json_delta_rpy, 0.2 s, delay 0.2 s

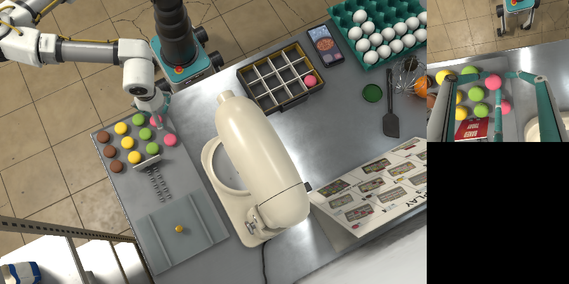R 484 -260 29, 0 0 -100, 66 75 0, 42, tips 0 -29 199, 21 12 198, -24 16 199. Base. Camera 966 -275 1189, -26 11 -96, 48 87 -3

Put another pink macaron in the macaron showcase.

{"arm": {"position": {"x": 0.2, "y": 0.4, "z": 10.1}, "grip": 0.15}}
